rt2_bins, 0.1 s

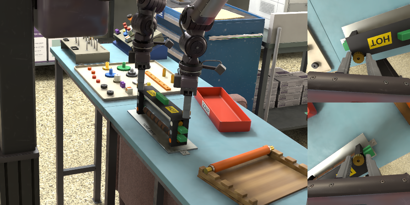R 375 -131 114, 0 0 -100, -49 -87 0, 33. L 335 123 113, 0 0 -100, -38 -92 0, 33. Base. Camera -332 -1357 706, 41 83 -37, 91 -41 6

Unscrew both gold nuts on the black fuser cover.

0 128 128 128 128 128 85 178 128 128 128 128 128 86 178 128 128 128
